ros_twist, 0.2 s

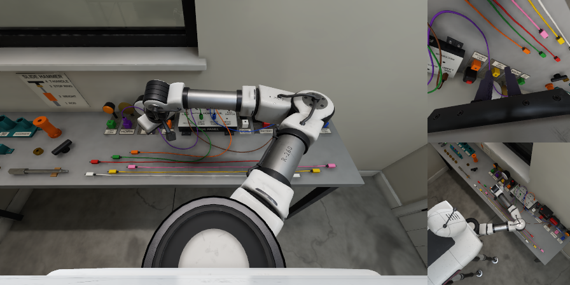R 656 212 949, 29 32 -90, -75 66 -1, 24. Base. Head 0 55. Camera 242 0 1447, 57 0 -82, 0 -100 0

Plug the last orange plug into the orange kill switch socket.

twist: {linear: {x: -0.035, y: 0.097, z: -0.089}, angular: {x: 0.63, y: -0.35, z: 1.39}}
gripper: {position: 0.024}
cmd_vel: {linear: {x: 0.000, y: 0.000}, angular: {z: 0.00}}
head: {pan: 0.00, tilt: 0.00}
